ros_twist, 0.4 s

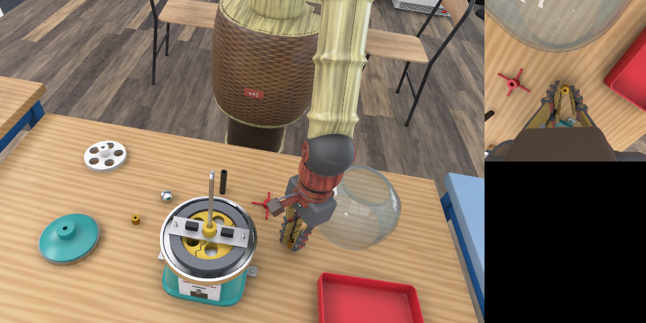R 623 203 760, 0 0 -100, 73 69 0, 16. Base. Camera 1051 134 1422, -68 -11 -73, -26 96 9

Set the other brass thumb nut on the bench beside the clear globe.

twist: {linear: {x: 0.001, y: 0.000, z: -0.024}, angular: {x: 0.00, y: 0.00, z: 0.00}}
gripper: {position: 0.007}
cmd_vel: {linear: {x: 0.000, y: 0.000}, angular: {z: 0.000}}
